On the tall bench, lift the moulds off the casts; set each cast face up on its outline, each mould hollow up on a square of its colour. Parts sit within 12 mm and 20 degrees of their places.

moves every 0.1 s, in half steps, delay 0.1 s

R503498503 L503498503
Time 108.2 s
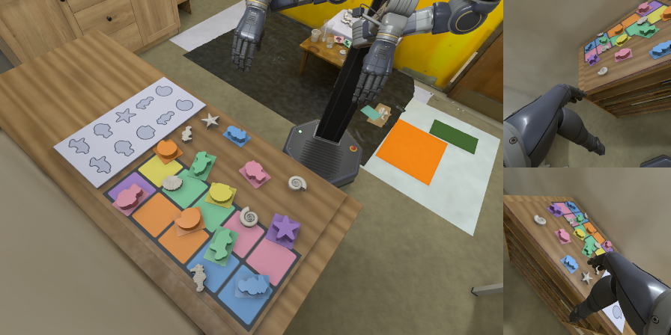C558 R511641439500600500464500407096t515488623i521606624m504606625r487607622l472604602e517641522 L595643413500600500536500593096t515512623i521394624m504394625r487393622l472396602e618645490

Rm500498500
Ri498500500m500481499r500489501l500498501 L503500500
R503498500i496500500m500456485r500458494l502476507 L503500500
Ri495500500m502445462r502437467l506446496
Rm502460457r503450448l507440468
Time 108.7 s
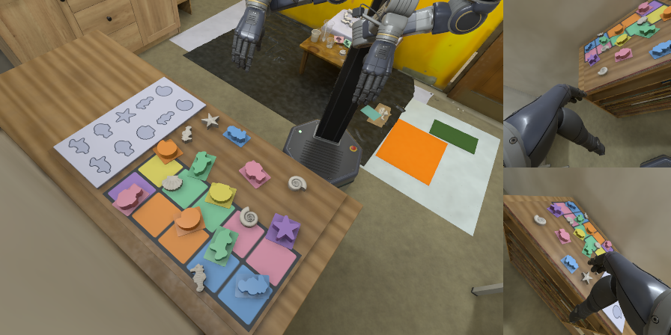C558 R511641439500600500464500407085t515488623i518605624m504571617r487576620l473588608e517641521 L595643413500600500536500593096t515512623i521394624m504394625r487393622l472396602e618645490

Ri498500500m502483470l505462455
Rl501489465
Rm500499494l500500486
Rm500500495r500501495l500501494
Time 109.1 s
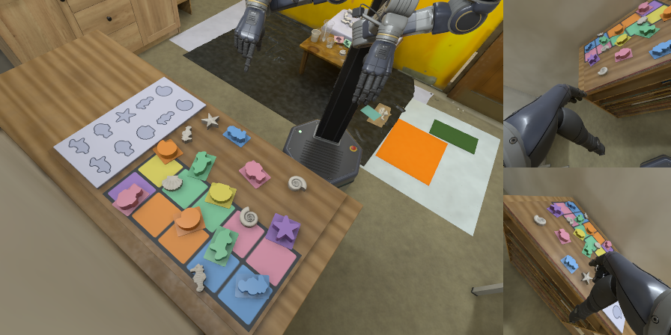C558 R511641439500600500464500407072t515488623i515605624m506543579r490539571l478538564e517641521 L595643413500600500536500593096t515512623i521394624m504394625r487393622l472396602e618645490

Lm500502500
Li498500500m500519499r500511501l500502501
Li496500500m500544485r500542494l502524507
Li495500500m501555462r502563467l506554496
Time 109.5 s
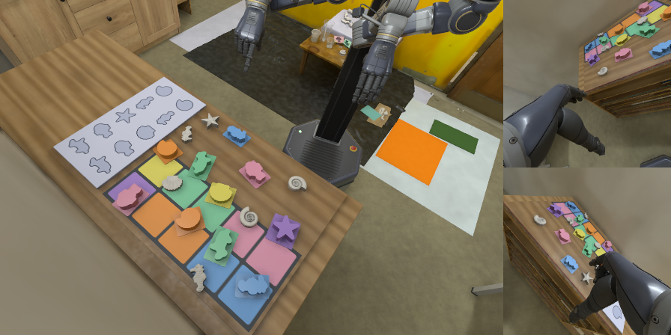C558 R511641439500600500464500407072t515488623i515606624m506543574r490540566l478539560e517641521 L595643413500600500536500593096t515512623i520394624m504407625r487401622l472398603e618645490

Lm502540457r503550448l507560468
Li498500500m502517470l505538455
Ll501511465
Lm500501494l500500486
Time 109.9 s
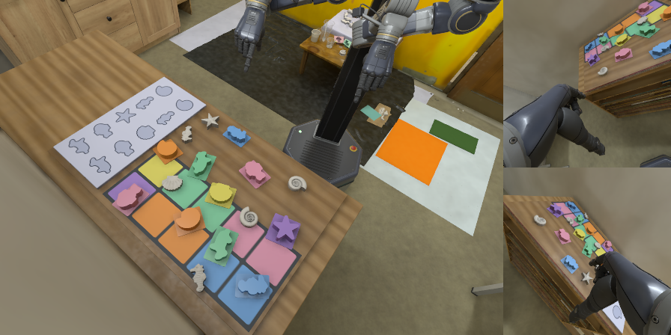C558 R511641439500600500464500407072t515488623i515606624m506543574r490540566l479539560e517641521 L595643413500600500536500593071t515512623i516395624m506456580r490461572l479463570e618645490

Lm500500495r500499495l500499494
hold
L501496499499500501500
L500490492497500506500
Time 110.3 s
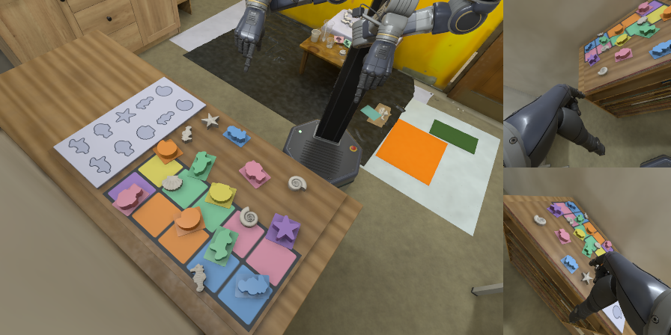C558 R511641439500600500464500407072t515488623i515606624m506543574r490540566l479539560e517641521 L595643412500600500536500593072t515512623i515394624m506457574r490460567l479461560e618645490

L497482486495498509500e496502480
L496478480493498510500e497508470
L495472476494498513500e496506466
L494466471491498516500e495504461
